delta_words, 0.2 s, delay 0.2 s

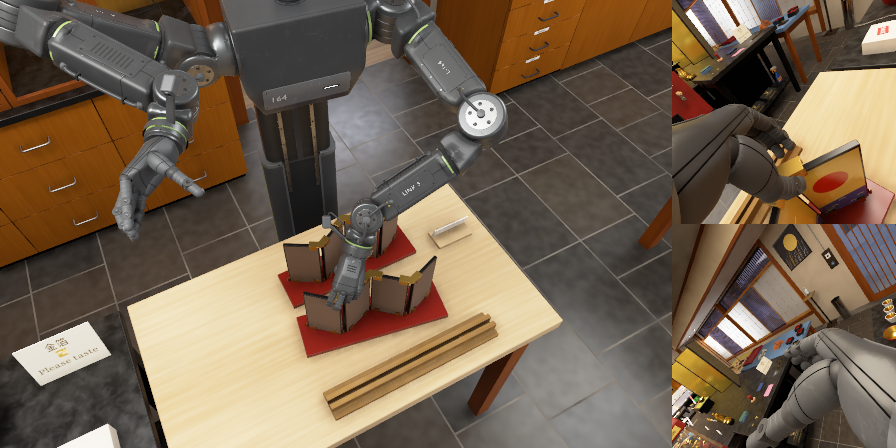R -248 543 435, 54 12 -83, -84 6 -54, 81, tips 13 -10 103, 18 89 104, 3 90 105, -11 90 102, -24 88 86. L -39 1026 566, -26 97 -1, 16 5 99, 29, tips 13 -18 105, 20 -60 106, 5 -60 105, -8 -33 56, -18 -33 50. Base. Camera 2011, -3 80 60, 100 4 0

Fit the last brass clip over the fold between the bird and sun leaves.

R right 0 L right 6 up 14 away 11 tipnear 2 ccw 10 tipright 8t500500500i500500500m500501501r500500500l500500499 B500500500
